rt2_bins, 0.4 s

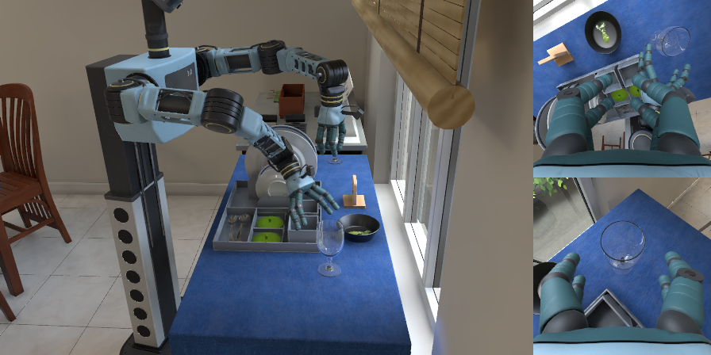R 552 -107 920, 59 -39 -71, -56 -83 0, 112, tips 18 -64 131, 19 64 131, -19 64 131, -19 -64 131. L 571 8 1084, 0 3 -100, -18 -98 -3, 24, tips 19 20 131, 19 -20 131, -19 -20 131, -19 20 131. Base. Camera 785 -1265 1591, -28 86 -42, 96 29 -4

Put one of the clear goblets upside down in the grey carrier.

0 146 115 106 127 129 128 0 128 128 128 128 128 128 128 128 128 128 128 128 128 128 128 128 128 128 200 128 128 128 128 128 128 128 128 128 128 128 128 128 128 128
